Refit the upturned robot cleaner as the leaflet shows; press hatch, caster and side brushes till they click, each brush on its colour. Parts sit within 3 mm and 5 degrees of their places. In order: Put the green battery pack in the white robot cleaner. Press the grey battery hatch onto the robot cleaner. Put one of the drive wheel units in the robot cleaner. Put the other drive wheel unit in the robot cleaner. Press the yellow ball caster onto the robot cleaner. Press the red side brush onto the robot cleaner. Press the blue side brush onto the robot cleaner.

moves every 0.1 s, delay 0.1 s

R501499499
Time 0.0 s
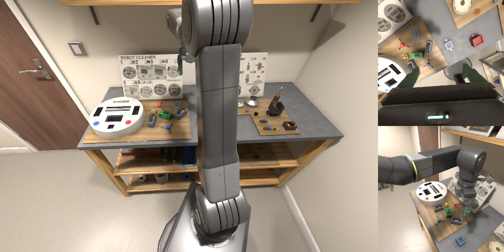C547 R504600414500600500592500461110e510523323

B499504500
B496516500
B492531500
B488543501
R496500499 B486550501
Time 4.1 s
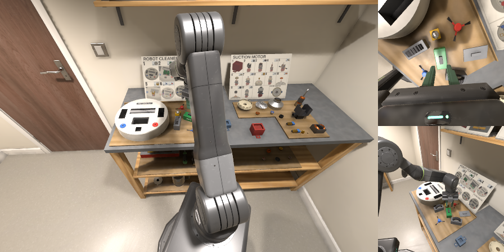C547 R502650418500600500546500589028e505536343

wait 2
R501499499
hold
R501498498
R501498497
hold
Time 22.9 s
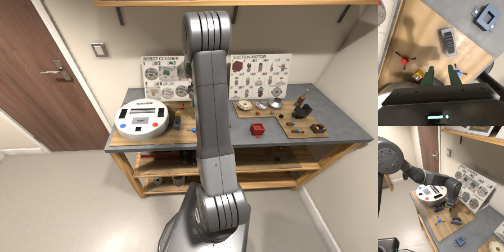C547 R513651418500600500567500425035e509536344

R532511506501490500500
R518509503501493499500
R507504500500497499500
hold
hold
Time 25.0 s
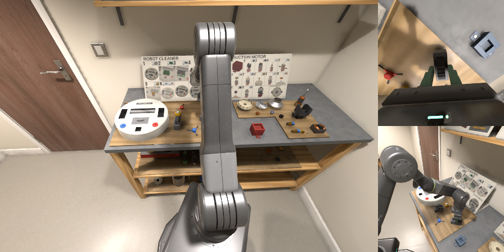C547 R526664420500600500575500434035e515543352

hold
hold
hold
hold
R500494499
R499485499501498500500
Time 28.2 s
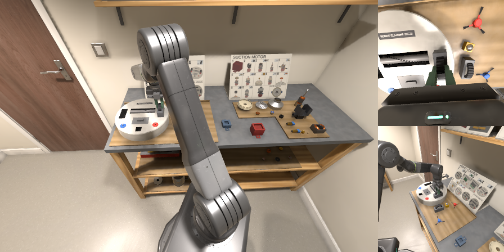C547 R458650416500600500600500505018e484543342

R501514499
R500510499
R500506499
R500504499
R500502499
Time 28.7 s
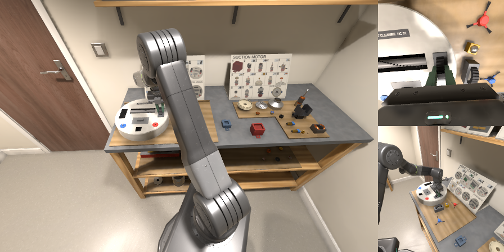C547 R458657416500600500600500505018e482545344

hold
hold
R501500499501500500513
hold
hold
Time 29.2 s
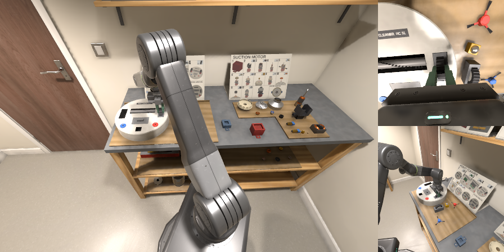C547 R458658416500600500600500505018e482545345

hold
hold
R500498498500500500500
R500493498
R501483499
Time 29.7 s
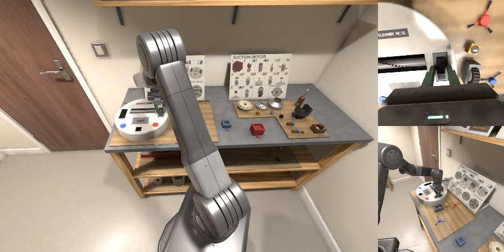C547 R458657416500600500600500505031e482545344

R501474499
R501471499
R505474497500501500505
R514482492500503500500
R527491487500504500500
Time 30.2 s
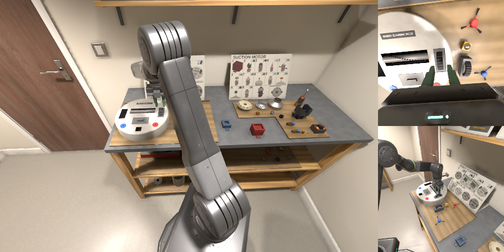C547 R460645416500600501600500504031e485540340

R538499482500505500500
R543509480500505500500
R541519481500505500500
R530524486500505500500
R517524491500505499500
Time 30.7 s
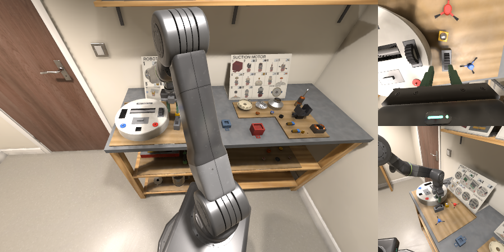C547 R480651406499600501600501493036e495533336

R508518495
R503508498500501500500
hold
hold
hold
R500509499
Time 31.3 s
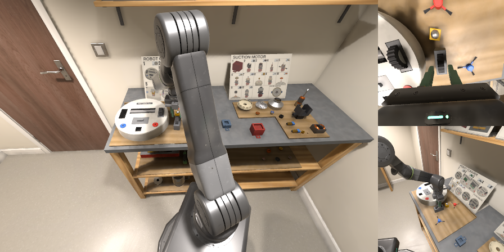C547 R483656405500600500600500490036e495534338

R500518499
R500518499
R501512499
R501506498
hold
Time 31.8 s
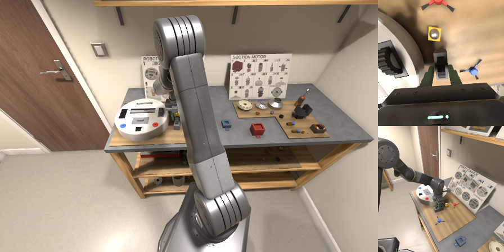C547 R483663405500600500600500490036e493538341

hold
R500499499500500500465
hold
hold
hold
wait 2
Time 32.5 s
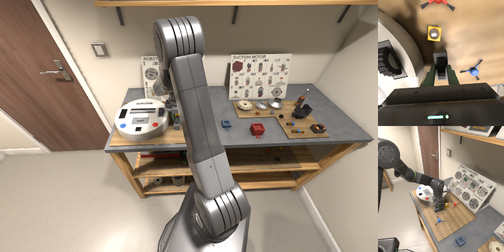C547 R482664405500600500600500490018e493538342

R501498499
R501490499
R500479499
R499465499
R496455499500499500500
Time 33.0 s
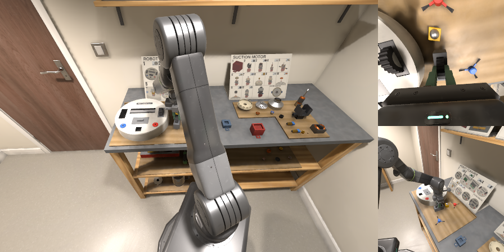C547 R482659405500600500600500490018e494536339

R486453500500498500500
R473457501
R461468503500498500500
R454478504
R450487505500498500500
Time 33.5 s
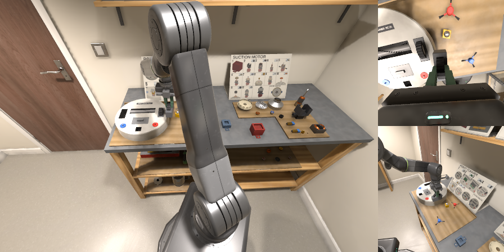C547 R471637406500600500600500493018e494530330

R448492505500497500500
R448498504500497501500
R448501504500497501500
R448504505
R448507505500498500500
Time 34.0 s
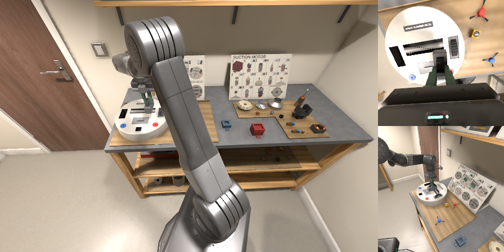C547 R442634409500600500600500498018e480538333

R449509504500497501500
R449510504501497501500
R451512504
R455514504500498500500
R466514503500498501500
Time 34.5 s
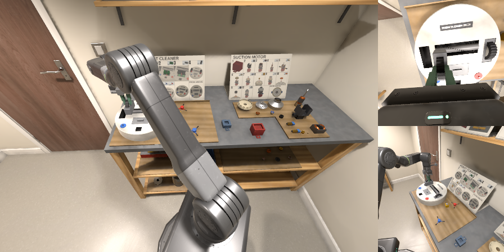C547 R411641413501600500600499502018e460558340

R479512502500498501500
R491505500
hold
hold
hold
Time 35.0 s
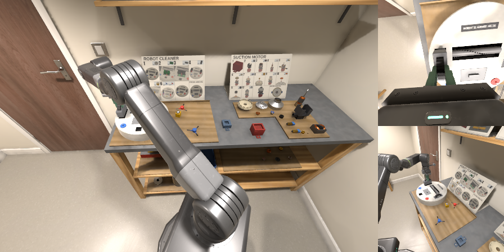C547 R402645414500600500600500505018e456563341

hold
hold
hold
R501499500
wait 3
R501501499
R501504499
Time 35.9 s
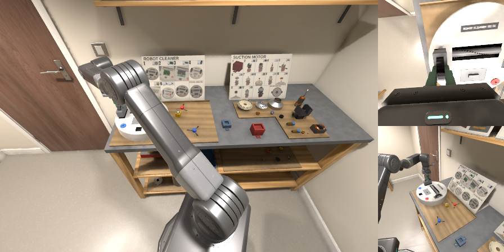C547 R402645414500600500600500505018e456563341

R501506499
R501506499
R501509499
R501513499
R501515500
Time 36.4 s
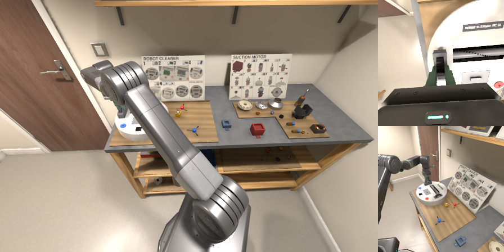C547 R403650414500600500600500505018e455564342

R501514499
R501511499
R501507499
R501503499
R501501499
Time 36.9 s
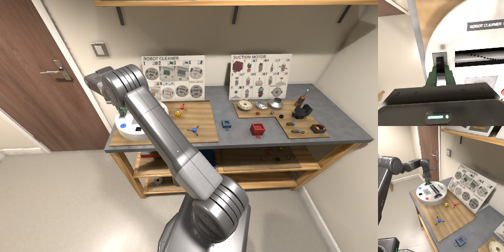C547 R403657414500600500600500505018e454567343

hold
hold
R500500499500500500513
hold
hold
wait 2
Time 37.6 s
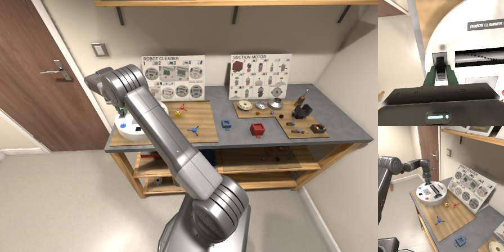C547 R402658414500600500600500505031e454567343

hold
R502493499
R501483499
R501470499
R501458499
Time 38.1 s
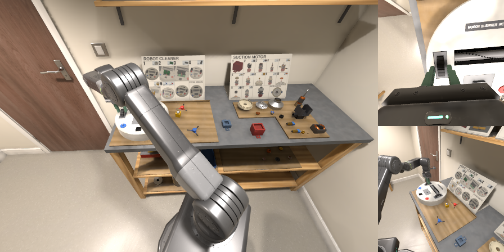C547 R403653414500600500600500505031e455566342

R503451499
R506449500500502500500
R516454502500503500500
R529463503500503500500
R540474505500504500516
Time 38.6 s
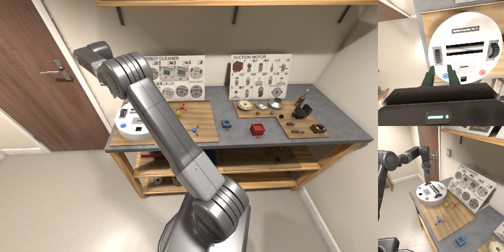C547 R408627415500600500600500502031e460557339

R548486506500505500500
R551496507500505500500
R552503507500505499500
R551508507500505499500
R550512507500505500500
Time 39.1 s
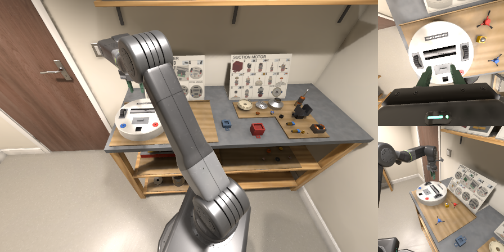C547 R434624419500600500600500493047e474544338

R550516507500505500500
R549519506500506500500
R547521506500506500500
R545524506500505499500
R543528506500505499500
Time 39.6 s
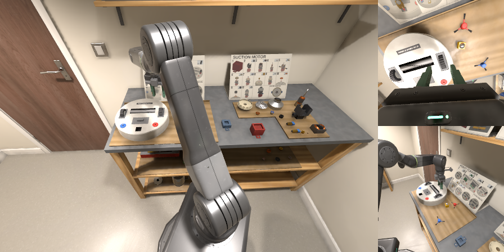C547 R463636423500600500598500481047e488540342

R541532505501505500500
R537535504501504500500
R531537504500504500500
R521535503500504500500
R512529501501504500500
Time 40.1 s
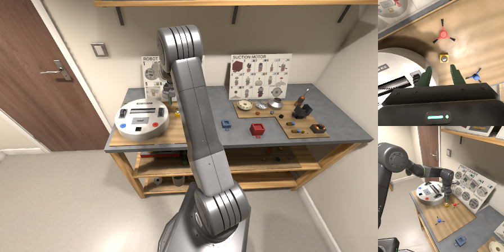C547 R480654426499600500596500474047e493544348

R505519499501503499500
hold
R501500499
R501499499
hold
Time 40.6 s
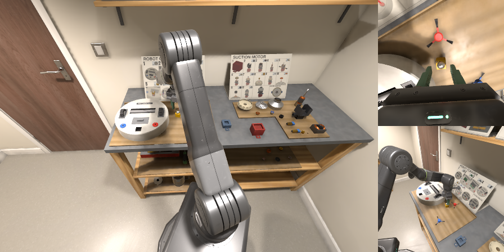C547 R482661426500600500596500471047e493547352

R500504499
R500513498500501501500
R500518498
R501516499500500500500
R501510499
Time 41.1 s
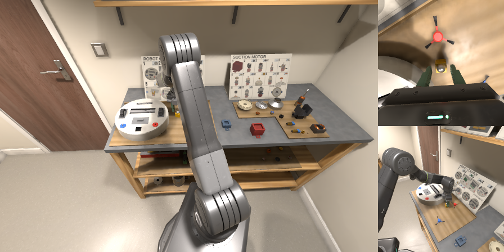C547 R482667426500600500595500470047e493549354

hold
hold
R500499499500500500460
R500499499500500500460
R500499499500500500460
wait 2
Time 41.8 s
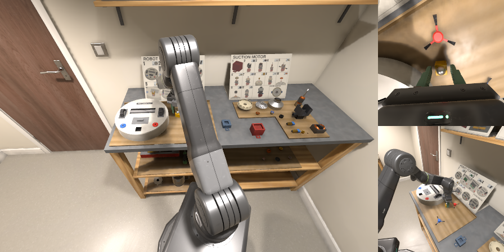C547 R482669426500600500595500470047e492551355

R501499498500500500471
R501498498
R501490499
R500480499
R499468497500499500500
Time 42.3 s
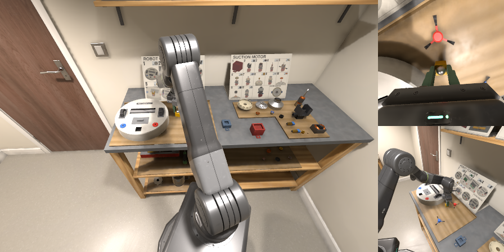C547 R482666426500600500595500470029e492550354

R496459494500497500500
R487457488500496500500
R478461481500495500500
R471470474500494500500
R467479469500494500500
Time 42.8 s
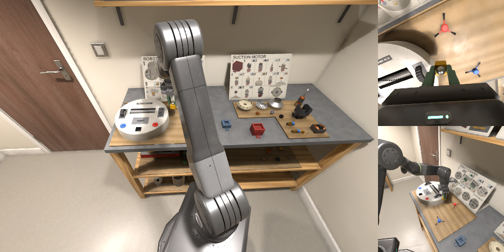C547 R475646420500600500597500477029e493540344

R464488467500494500500
R462494466500493500500
R462499465500493501500
R462502466500493501500
R463506466499493500500
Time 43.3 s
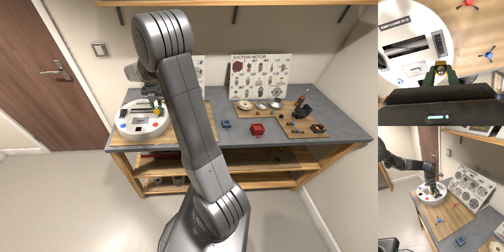C547 R452642400500600501600500491029e484533329

R463509467499493500500
R464512468500494501500
R468513471500495501500
R477513478500495500500
R485512486500495500500
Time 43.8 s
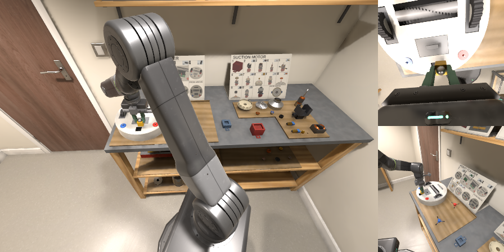C547 R435648385500600500600500501029e477534323

R493506494
R499501498
hold
hold
R501502500
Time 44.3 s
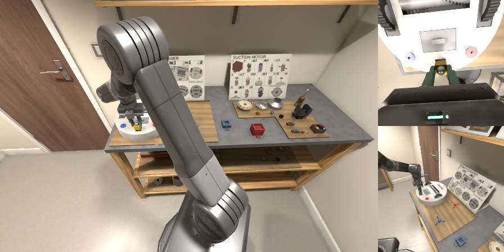C547 R432651383500600500600500505029e474535323

R501504500
R501505500
R501506500
R500509500
R500511499
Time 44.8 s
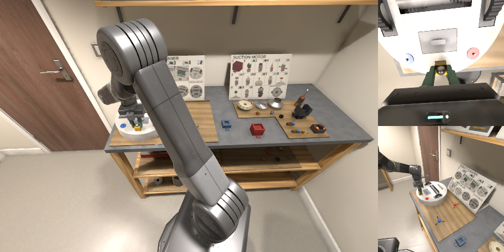C547 R432655383500600500600500505029e472537324

R501510499
R501509499
R501508500
R501510500
R501511500
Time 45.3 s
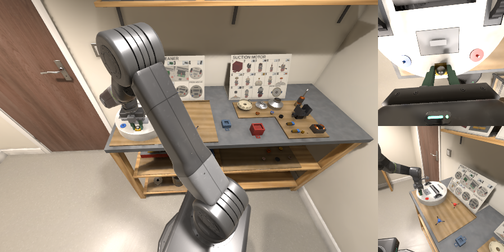C547 R431658384500600500600500505029e471538326

hold
R501507499
R501503499
R501500499
R501498499
R501497499
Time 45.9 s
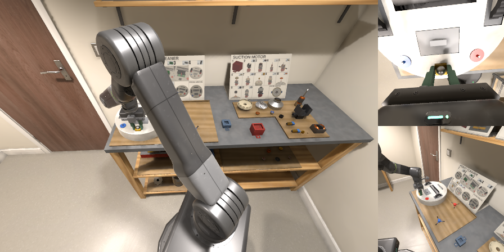C547 R432658383500600500600500505029e471538325

hold
hold
R501497499500500500512
hold
hold
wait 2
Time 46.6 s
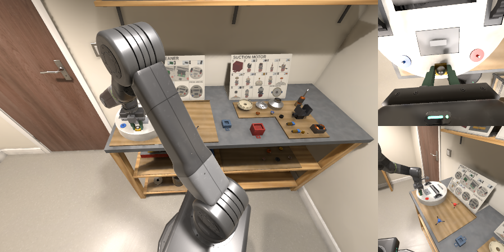C547 R432657383500600500600500505041e471537325

hold
R501494500
R501483500
R504473502500499500500
R508467507500498500500
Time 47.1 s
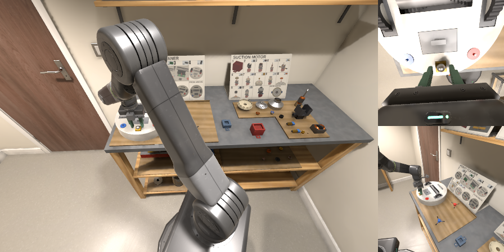C547 R433650384500600500600500505041e474535323

R516469517500498500500
R527475528500497500500
R535484536500497500500
R537491539500497500500
R537496540500496500500
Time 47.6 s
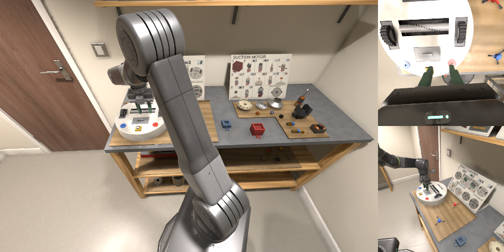C547 R447639399500600500599500511041e483533328

R538500540500496500500
R538504540500496500500
R537507539501496499500
R536510539501496499500
R536513538500496500500
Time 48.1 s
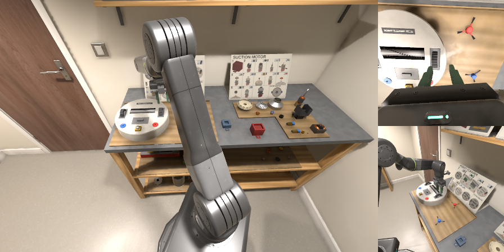C547 R467642422500600500598500519041e489540343

R536517537500496500500
R534521536501497500500
R531527533501497500500
R527533528501497500500
R519533520501497500500
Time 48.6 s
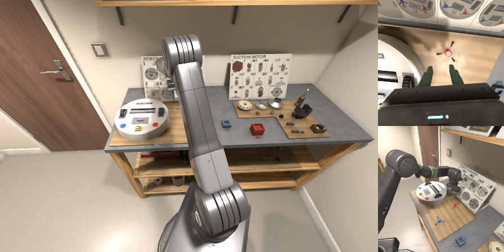C547 R485656441499600499597501525041e495554359

R511529510501497500500
R505519503
R501507500501499500500
R500500499
hold
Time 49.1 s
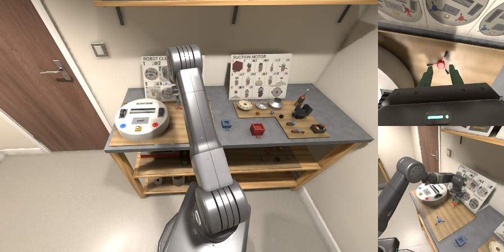C547 R488665444499600500596500528041e496560364

hold
R501509498
R501518498500500499500
R500519498
R500513499
R501506499
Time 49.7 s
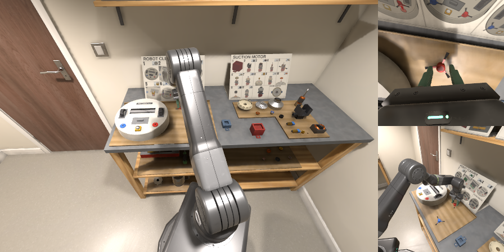C547 R488672444500600500596500528041e495564366

R501501499
hold
R500499498500500500460
hold
hold
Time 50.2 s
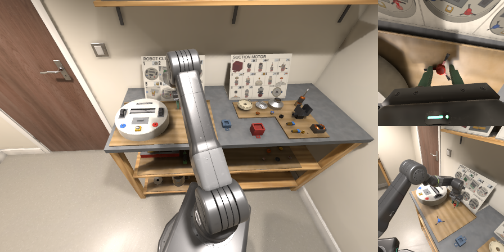C547 R488673444500600500596500528041e495564366

hold
hold
hold
hold
hold
R501493499500499501500
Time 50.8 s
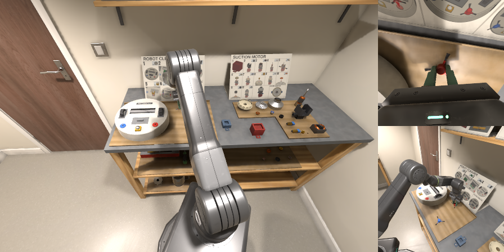C547 R488673444500600500596500528023e495564366

R500484499500497501500
R498472495500494500500
R494462489500490500500
R489457480500488500500
R483460471500487500500
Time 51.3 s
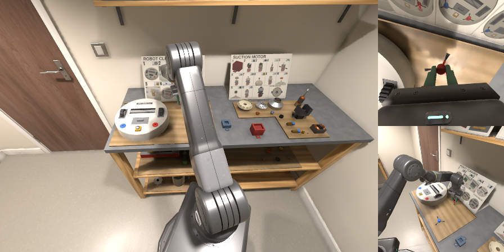C547 R486659441500600500592500540023e495557361

R477468463500485500500
R474476458500484500500
R473483456499484500500
R472489455499484500500
R471494454500484500500
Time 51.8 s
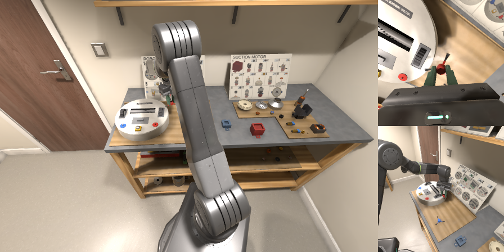C547 R471645418500600500574500567023e491538341

R471499453500484500500
R472504454500485500500
R473509456499486500500
R478512464499487500500
R485514476500488500500
